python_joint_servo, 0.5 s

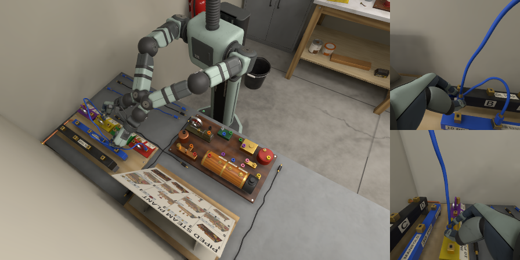R joints 109 -13 22 59 68 -2 96, 685 -203 126, 75 -10 -65, -13 -99 0, 3, tips 13 29 104, 13 50 106, 6 38 52, -9 36 47. L joints 106 -1 50 55 29 13 30, 750 -15 164, 45 -62 -64, -80 -60 2, 3, tips 12 -28 105, 13 -49 106, 6 -38 52, -9 -36 46. Torso joints 736. Base. Camera 788 599 994, -35 -38 -86, -68 73 -5
right.servo_j([1.901, -0.231, 0.384, 1.036, 1.188, -0.031, 1.675])
right.gripper.move(0.003)
right.move_thumb(0.013, 0.029, 0.104)
right.move_index(0.013, 0.050, 0.106)
right.move_middle(0.006, 0.038, 0.052)
right.move_ring(-0.009, 0.036, 0.047)
left.servo_j([1.842, -0.011, 0.877, 0.953, 0.510, 0.228, 0.532])
left.gripper.move(0.003)
left.move_thumb(0.012, -0.028, 0.105)
left.move_index(0.013, -0.049, 0.106)
left.move_middle(0.006, -0.038, 0.052)
left.move_ring(-0.009, -0.036, 0.046)
torso.move(0.736)
base.move(0.000, 0.000, 0.000)

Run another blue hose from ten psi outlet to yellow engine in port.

right.servo_j([1.827, -0.247, 0.354, 0.970, 1.179, -0.029, 1.667])
right.gripper.move(0.000)
right.move_thumb(0.014, 0.041, 0.100)
right.move_index(0.015, 0.038, 0.102)
right.move_middle(0.006, 0.037, 0.053)
left.servo_j([1.787, -0.020, 0.851, 0.936, 0.464, 0.283, 0.532])
left.gripper.move(0.000)
left.move_thumb(0.014, -0.042, 0.101)
left.move_index(0.015, -0.035, 0.101)
left.move_ring(-0.009, -0.037, 0.046)
